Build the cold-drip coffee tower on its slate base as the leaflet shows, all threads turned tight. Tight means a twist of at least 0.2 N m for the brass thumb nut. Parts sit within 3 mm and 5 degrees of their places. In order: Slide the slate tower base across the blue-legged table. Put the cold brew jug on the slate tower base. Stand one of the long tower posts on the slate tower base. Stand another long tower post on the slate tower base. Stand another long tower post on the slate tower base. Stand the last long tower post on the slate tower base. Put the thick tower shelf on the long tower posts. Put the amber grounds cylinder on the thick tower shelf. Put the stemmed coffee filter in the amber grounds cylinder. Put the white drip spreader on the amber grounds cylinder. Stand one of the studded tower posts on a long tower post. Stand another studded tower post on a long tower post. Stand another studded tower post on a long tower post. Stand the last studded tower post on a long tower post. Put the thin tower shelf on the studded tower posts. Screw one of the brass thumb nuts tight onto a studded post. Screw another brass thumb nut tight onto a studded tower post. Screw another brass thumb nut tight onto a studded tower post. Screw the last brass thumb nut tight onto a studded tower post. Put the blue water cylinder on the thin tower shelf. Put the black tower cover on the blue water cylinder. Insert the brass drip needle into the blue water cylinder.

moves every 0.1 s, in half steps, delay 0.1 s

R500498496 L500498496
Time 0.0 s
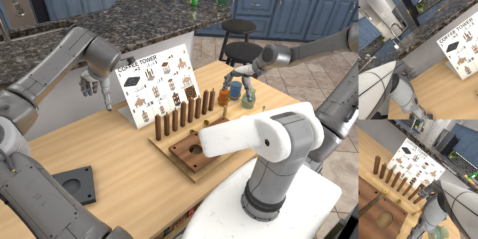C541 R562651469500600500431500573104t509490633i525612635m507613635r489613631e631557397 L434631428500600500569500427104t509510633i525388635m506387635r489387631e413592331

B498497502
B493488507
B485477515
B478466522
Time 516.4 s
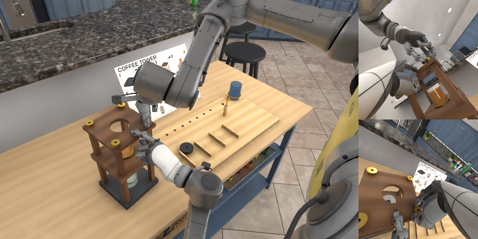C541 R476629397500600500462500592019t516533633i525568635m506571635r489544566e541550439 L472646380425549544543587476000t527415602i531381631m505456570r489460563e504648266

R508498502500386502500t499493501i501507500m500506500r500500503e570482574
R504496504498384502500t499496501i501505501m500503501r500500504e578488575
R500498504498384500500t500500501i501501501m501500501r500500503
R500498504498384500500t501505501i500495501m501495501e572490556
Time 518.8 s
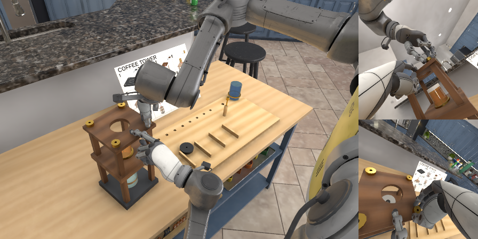C541 R476629398500600499490501600018t516534634i525567635m507570635r489546561e537553434 L472646380425549544543587477000t527415602i532381631m505456570r489460563e504648266

R502498502502460500500t500499500i500501500m500500499
R506498502500412500500t499497500i500503500m499502499e540476549
R508498502500390500500t499495500i500506500m499505500r500499503
R506496502500384502500t499495500i500505500r500499506
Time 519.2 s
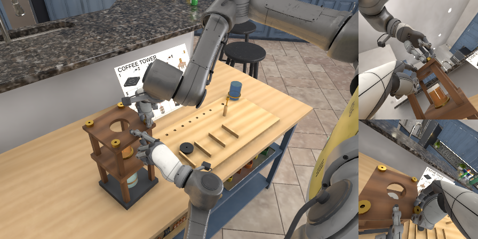C541 R477629398501600500444500583024t515531634i525570635m507572634r489545562e544550442 L472646380425549544542587476000t527415602i531381631m505456570r489460563e504648266

R504498502498384502500m500502501r500498507e580494579
R500498504498384500500t500501501i501500501m500499501r500499507
R500498504498384500500t501504501i501497501m500496501e572486556 L500508500
R500498504498392502500i500496500m500495500r500500503
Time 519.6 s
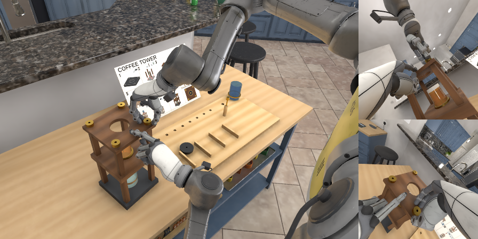C541 R477629398502600501401501513027t515529634i526572636m506573636r489543570e559547456 L472646380425549544542587476000t527415602i531381631m505456570r489460563e504648266

R498496502496430504500t501505500i500494500m500494500 Li499522505
R500500500t500505499i500497499m500497499
Rt502519494i499491497m500492496r500500498
R500500500498508500500t504532487i498486495m500487493r500500497e498498498
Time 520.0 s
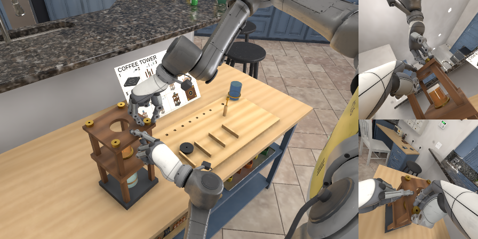C541 R477629398500600500402500482017t516533634i525566635m506567635r489543571e563545458 L472646380425549544543587476000t527415602i531382631m505456570r489460563e504648266

R498498500500546500500t503530488i498488496r500500497e482510489
R498496498500588500500t503532486i498487495m499487494r500500497
R500496496500612500500t503531487r500500497e439522458
R500496496502616500500t503529488m499488495r500500497 L500508498
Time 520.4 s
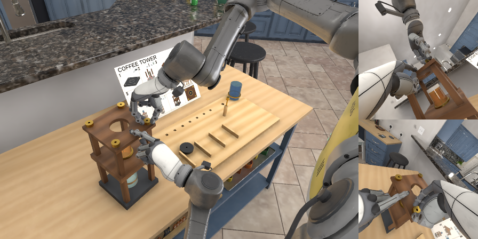C541 R477629398500600499406501534013t516536633i526565634m506565634r489543567e557549454 L472646380425549544543587476000t527415602i531382631m505456570r489460563e504648266

R500496494502616500500t502526490i497489496m500491496r500500497e418506425
R500496494502616500500t501519493i498492497m500494497 Li499521504
R500498496504616498500t500507498i499497499m500498499r500500501e427518420
R500498496504608498500t500499500i501500500m500499500e435504418
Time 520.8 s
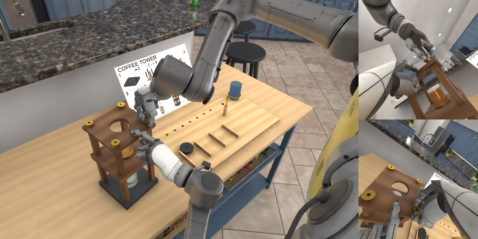C541 R477629398499600498462501593014t516535634i526566635m506566634r489543564e542552440 L472646380425549544543587476000t527415602i531382631m505456570r489460563e504648266

R498498498504570498500m501500500e458488441 L502508500
R498498500502520498500i500501500m500500499e483480471
R502498500502460500500t500499500i500502500m500500499
R504498500500412500500t500498500i500504500m500502500 L502508502
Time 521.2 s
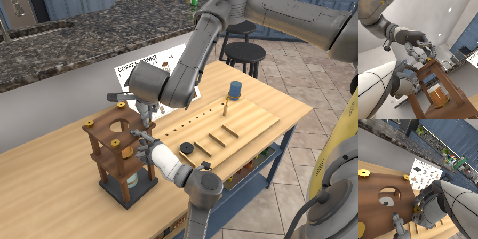C541 R476629398500600500471500596019t516533634i527568635m506569634r489543566e538548434 L472646380425549544543587476000t527415602i531382631m505456570r489460563e504648266

R506498502500390500500t499494500i500505500m500505500r500500502 Li498520505
R506498502500386500500m501506500r500500504
R504498502498384500500i499503501m501504501r500500504
R502496504498384502500t500502501i499500501m501500502r500500503e582496573 Li498519505
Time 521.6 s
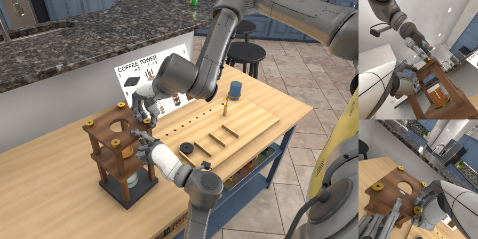C541 R477629398501600501414501552029t515528634i526572635m507575634r489543569e551547449 L472646380425549544543587476000t527415602i531382631m505456570r489460563e504648266

R502498506498386502500t501505501i499496501m500495501r500500502
R500498504496394502500t501505500i500495500m500491500
R498500502496432502500t501506500i500494500m500494500 L500506500
R498500502496474502500t500501500i500495500m500495500
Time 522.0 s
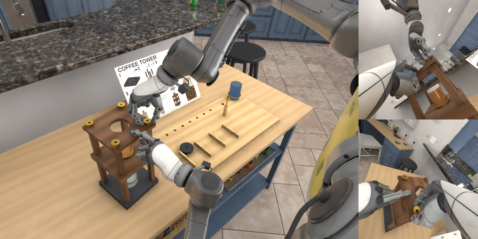C541 R477629398500600501401500484019t515532635i526568636m507567636r489543571e563544458 L472646380425549544543587476000t527415602i531382631m505456570r489460563e504648266

Rt501513496i499494498m500496498r500500499 L500508498i499518505
R500500498498508500500t503530489i498487495m499489494r500500497
R500498500500548500500t505539482i497483492m499485491e482516491 Li499518504
R500496500500590500500t504536484m499486493r500500497 L500508500
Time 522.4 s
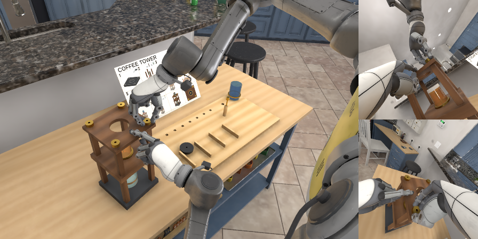C541 R477629399500600500400500495013t516535634i526565635m506564634r489543569e562546458 L472646380425549544543587476000t527415602i531382632m505456570r489460563e504648266

R500496496500610500500t504535484i496482493m500486494r500500497e437514454
R500496496502616500500t504534484r500500497 Li500518504
R500496494502616500500t503533486i497483494r500500497e420506427
R500496494502616500500t502525491i498487496m499490496
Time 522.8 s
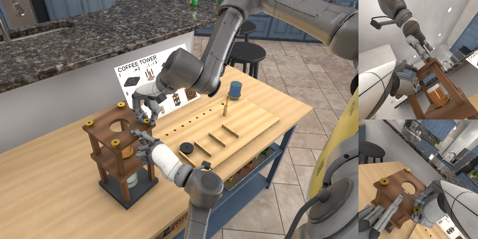C541 R477629398500600498428501569013t516535634i526565635m507565634r489543565e549549447 L472646380425549544543587476000t527415602i531382631m505456570r489460563e504648266

R500498496504616498500t501509498i499496499m499496499r500500501e425516416
R500498496504610498500t500500499i499501500m500500499
R498498496502572498500t500500499i499501500 Li499517505
R500500500502520498500i499502500m500499499
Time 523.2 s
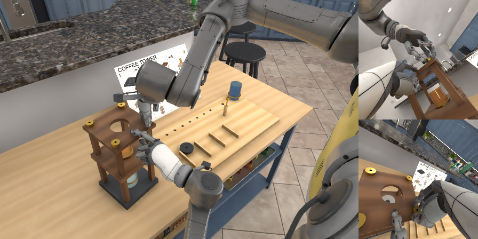C541 R476629398500600499490501600017t516534634i526566636m507569635r489543566e537552434 L472646380425549544543587476000t527415602i532382631m505456570r489460563e504648266

R502500502502460500500t500499500m500498499
R506498500500412500500t500498500i500503500m500500499e539480547
R508498500500390500500t499493500i500506499m500505499r500500502 Li498518504
R506496502500384502500t499493500i500505500m500506500r500500503e572482576
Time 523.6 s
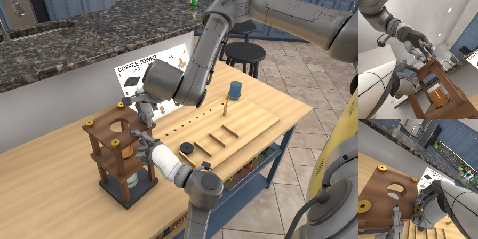C541 R477629398501600500443500582023t515531634i526570635m507570634r489543567e544549442 L472646380425549544543587476000t527415602i531382631m505456570r489460563e504648266

R504498504498384502500t499496500m500506500r500500504
R502498504498386500500t500502501i500499501m500500501r500500504e578494569
R500498504498386500500t501507501i500495500m500494501 L500510500i498517504
R498496502498392502500t502510501i500494500m500490501r500500501e555474536
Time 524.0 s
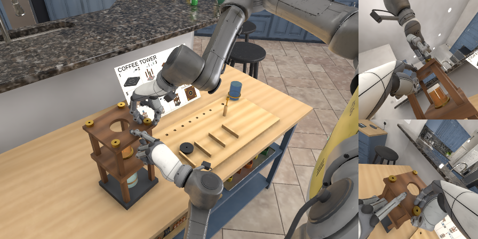C541 R477629398501600501401501513026t515529635i526571636m507573635r489543571e559547456 L472646380425549544543587476000t527415602i531382631m505456570r489460563e504648266

R500498502496432502500t501506500i500494500m500495500
R500500500496474502500t500501500i500495500m500495500
Rt501510497i499497499m500496498r500500499 Li499518505
Rt502520493i499494497m499492496r500500497
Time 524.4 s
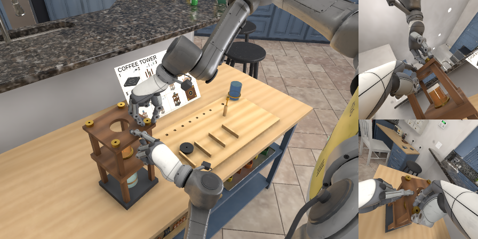C541 R477629398500600500402500482017t515532635i526565636m507566636r489543571e563544458 L472646380425549544543587476000t527415602i531381631m505456570r489460563e504648266

Rt503525491i498492496m499491495r500500497
Rt503526490i498490496m499489495r500500497
Rt504533486i498486495m500485493r500500497
Rt504537483i498484493m500482491r500500497
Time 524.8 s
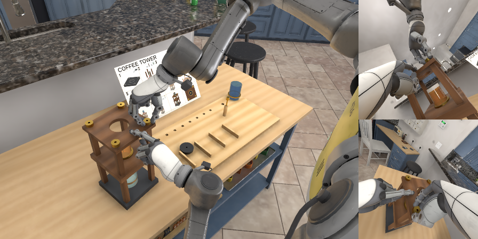C541 R477629398500600500402500482014t516535634i525565635m506566635r489543567e563544458 L472647380425549544543587476000t527415602i531381631m505456570r489460563e504648266

R498498500500508500500t504537483i497484494r500500497 Li499519506
R498498500500546500500t504536484i497485494m498483492r500501497
R500496500500588500500t503534485i497487495m498484492r500501497e463526479
R502496500502610500500t503531487i498489496m498484493r500501497
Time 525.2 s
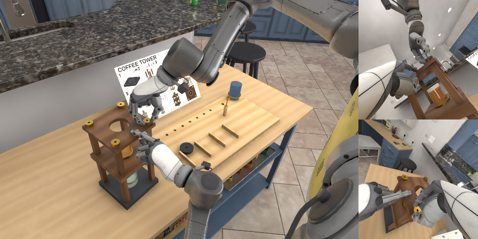C541 R477629398500600499401501514013t516535634i526563634m507567635r489544563e560547456 L472646380425549544543587476000t527415602i531380631m505456570r489460563e504648266

R502496498502616500500t502528489i498490497m499486494e426510440 Li498520505
R502498496502618500500t502526490i498491497r500501498
R502498498502618500500t501520494i498493498m500490496r500501499e421510419
R502500500504616498500t500505498i500500499m500495498r500500501 Li497518504
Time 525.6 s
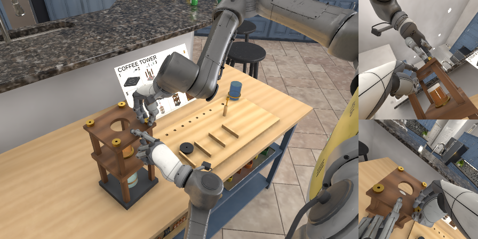C541 R477629398499600498444501583011t516537634i525560634m507569636r489545561e545550443 L472646380425549544542587476000t527415602i534381631m505456570r489460563e504648266

R502500500504608496500t500498500i501504501m500498499 Li496518504
R504502498502568496500t499497500i501505501 Li495519504
R502500500502518498500t500498500i500504501m500498499
R504500504502458500500t500499500i500502500m500499499e515484519 L502508502496500498500
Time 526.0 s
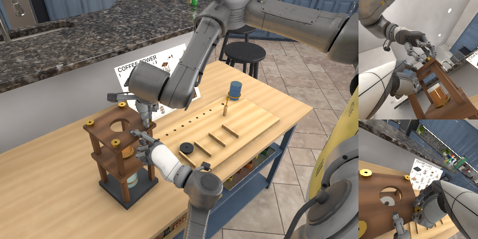C541 R476629398500600500491500600017t516534634i526565635m507570636r489545562e537553434 L472646380425549544542587476000t527415602i531381631m505456570r489460563e504648266

R506498502500412500500t500497500i500504500m500502499
R508496502500388500500t499493500i500508500m500506500r500499503 Li498519505
R506496502498382502500t499493500m500506500r500499506e574486578
R504498502498382502500t499496500i499504501m500503500r500499506
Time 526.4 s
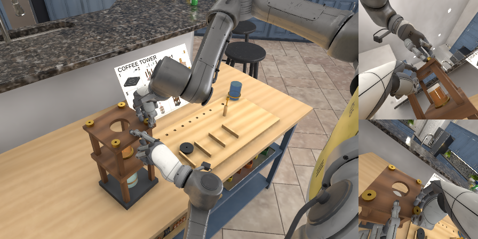C541 R477629398501600500421500561031t515526634i526573635m507575635r489544566e548549446 L472646380425549544542587476000t527415602i530381631m505456570r489460563e504648266

R502498502498384502500t501503500i499500501m500498500r500499506e580488569
R500498502498384500500t501508500i500496500m500494500
R500496502498390502500t502511500i500492500m500491500 Li499520506
R500496502498428504500t501504500i500495500
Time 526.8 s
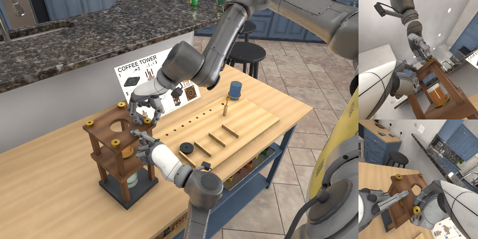C541 R477629398501600501400501495021t515531635i526569635m507569635r489543571e561546457 L472647380425549544542587476000t527415602i530381631m505456570r489460563e504649266

R500498500t500498500i500496500m500495500 Li500520506
R500500498498494500500t501509498i499496499m500498499 Li500520505
R500500498498498500500t503527490i498489496m499490495r500501498 L500510500i500519505
Rt505542480i497482492m499483491r500500497 Li500518505
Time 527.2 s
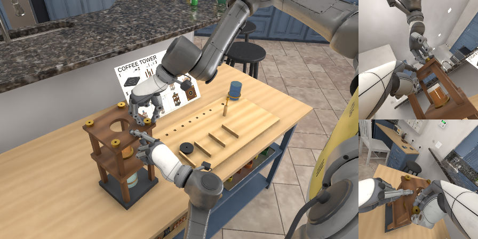C541 R476629398500600500402500482016t516533634i525566635m506564634r489543571e563545458 L472646380425549544542587476000t527415602i530381631m505456570r489460563e504649266

Rt506546476i497479491m499481490r500500497
Rt506544477i496478491r500500497
Rt506543478r500500497 Li501518505
R500498496500506500500t505542479m501486493r500500497
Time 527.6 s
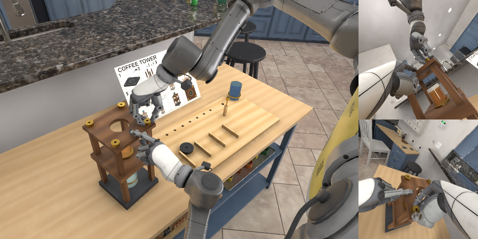C541 R477629399500600500402500482012t516535634i524567635m505561633r489543566e563545458 L472647380425548544542587477000t527415602i530380631m505456570r489460563e504649266

R498498496500532500500t504540480m501487493r500501497e488512496 Li502518504
R500498496500554500500t504537482i499479491m500488494r500501497
R500498494500542502500t503535484i500480492m499489495r500501497 Li501519504
Rt503533486i499482494m499492496 Li501520504
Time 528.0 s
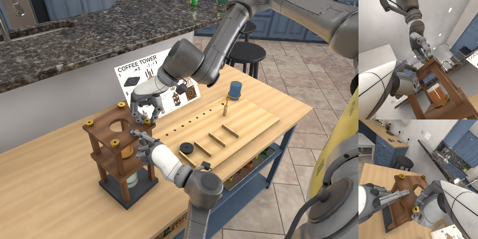C541 R477629399500600499400500508012t516535634i526567635m506559633r489544562e561548458 L472647380425549544543587477000t527415602i530380631m505456570r489460563e504648266

Rt502531487i497483493m500495497r500501498
Rt502528489i496485494m500497498
R500500500500500500500t501526490m500499499r500502499 Li501521505
Rt501526490 Li501522505
Rt501526490i496484494
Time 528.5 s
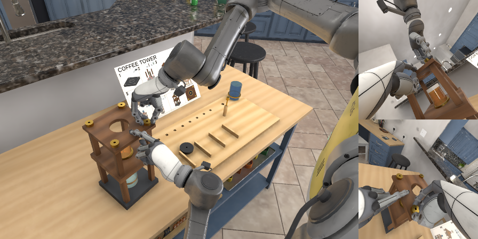C541 R477629399500600499400500509012t516535634i527567635m506560633r489546560e561549458 L472647380425549544543587477000t527415602i531381630m505456570r489460563e504648266

Rt501526490
Rt501522492i497486495 Li500523506
Rt500510497i499494498m500499499
Rt500500499i501500500m500501500
Rt500499500i500501500 Li500522506
Rm500501500
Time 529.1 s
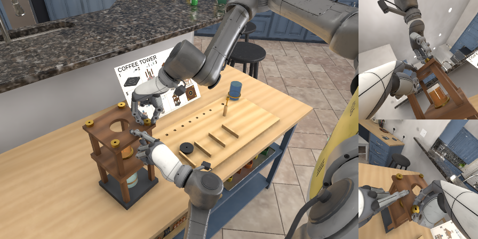C541 R477629399500600499400500509015t516533634i527568635m506561632r489547560e561549458 L472646380425548544543587477000t527415602i532381631m505456570r489460563e504648266

R500498496t500501500i499501500m500501500
Rt500500499i500503500m500503500 Li499522505
Rt499496499i500506500m500509501r500499502
Rt499495500m501512502r500498506 L500508500
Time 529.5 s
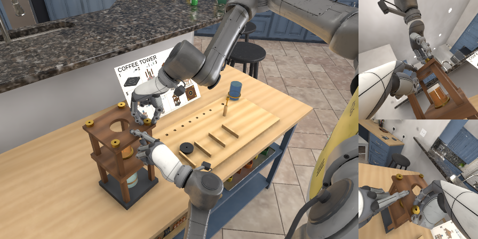C541 R477629399500600499400500510019t515531634i527570635m506563633r489547560e561549458 L472646380425548544542588477000t527415602i532381631m505456570r489460563e504648266

Ri499502500m501511502r500497507
Rt500499501i499500500m501504502r500498507
Rm500500501r500499505
Li498521504
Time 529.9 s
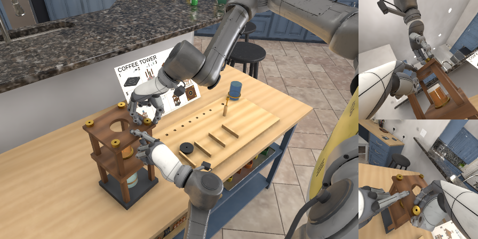C541 R477629399500600500400500509031t515527634i526574635m507575635r489544569e561549457 L472646380425548544542588476000t527415602i532382631m505456570r489460563e504648266

hold
Rr500500501
hold
Li498521505
hold
hold
Li498520505
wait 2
Rt501504500i500497500m500496500 Li498521505
R500498496t501508500i500493500m500493500
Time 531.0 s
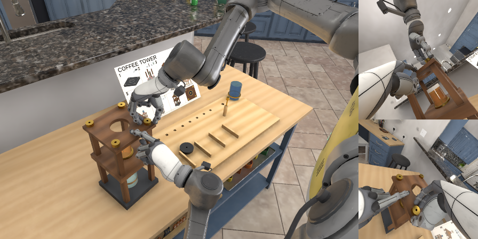C541 R477629399500600500400500509028t515528634i526573635m506573635r489543571e561549457 L472646380425549544542587476000t527415602i531381631m505456570r489460563e504648266

Rt501505500i500493500m500495500
Rt500500499i500495500m500495500
Rt500503499i500499500m500499500
Rt502519495i498493498m500493497r500500498 Li498521506
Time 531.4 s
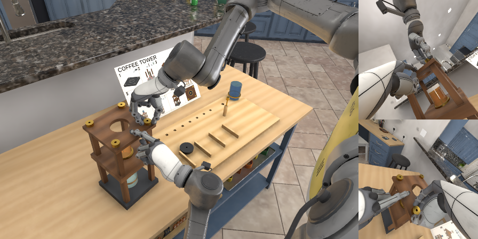C541 R477629398500600500400500509019t515531634i526566636m506566636r489543571e561549457 L472646380425549544542587476000t527415602i531381631m505456570r489460563e504648266

Rt504533488i497486495m499487493r500500497
Rt505541481i497481492m499482490r500500497
Rt505543478i497479491m499480490r500500497 Li498520505
Rt505542478i496478490r500500497
